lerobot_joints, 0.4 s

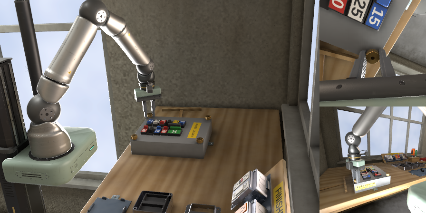R joints -41 31 20 112 -16 40 -49, 300 398 79, 0 0 -100, -87 -49 0, 23. Torso joints 550. Camera 779 -1079 703, -26 90 -36, 97 25 -7
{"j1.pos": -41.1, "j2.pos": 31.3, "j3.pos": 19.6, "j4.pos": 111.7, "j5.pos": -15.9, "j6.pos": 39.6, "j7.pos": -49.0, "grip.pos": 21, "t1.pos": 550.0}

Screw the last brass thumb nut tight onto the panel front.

{"j1.pos": -52.0, "j2.pos": 30.3, "j3.pos": 6.1, "j4.pos": 111.5, "j5.pos": -5.0, "j6.pos": 38.5, "j7.pos": -3.9, "grip.pos": 0, "t1.pos": 549.9}
